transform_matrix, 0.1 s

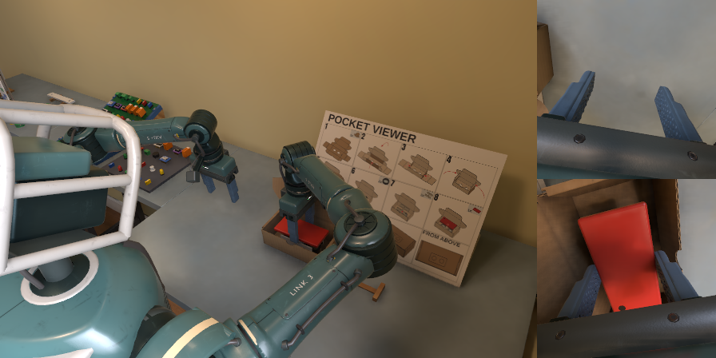R 520 -78 55, -1 -3 -100, -100 -2 1, 61. L 477 135 109, 14 0 -99, -3 100 -1, 69. Base. Camera -78 -476 744, 62 51 -60, 59 -80 -7
right matrix: 0.022 -1.000 -0.006 0.520 -0.999 -0.022 -0.031 -0.078 0.031 0.006 -1.000 0.055; gripper: 0.061
left matrix: -0.989 -0.029 0.143 0.477 -0.030 1.000 -0.005 0.135 -0.143 -0.009 -0.990 0.109; gripper: 0.069
base: 0.000 0.000 0.000

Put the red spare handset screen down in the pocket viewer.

right matrix: 0.021 -1.000 -0.006 0.520 -0.999 -0.021 -0.030 -0.079 0.030 0.006 -1.000 0.052; gripper: 0.055
